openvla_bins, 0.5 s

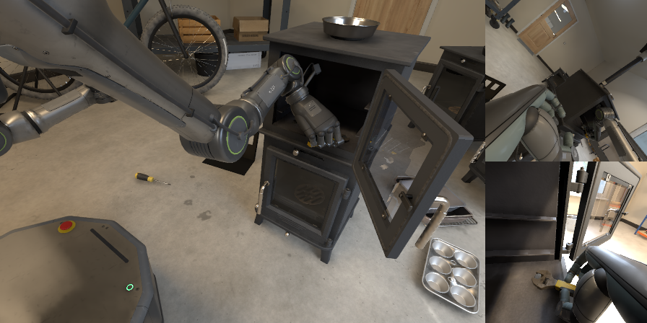R 255 -55 786, 36 62 70, 46 54 -71, 5, tips 21 38 128, 22 68 130, 8 54 75, -12 52 66, -26 50 60. L -228 -227 836, 81 37 -46, -59 46 -67, 19, tips 20 -30 128, 20 -82 130, 7 -51 88, -12 -48 78, -26 -47 71. Camera 921, 3 -81 -59

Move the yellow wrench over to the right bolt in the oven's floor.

128 129 129 128 128 128 0 128 128 128 128 128 128 128 128 128 128 128 128 128 128 128 128 128 128 128 128 128 44 128 128 128 128 128 128 128 128 128 128 128 128 128 128 128
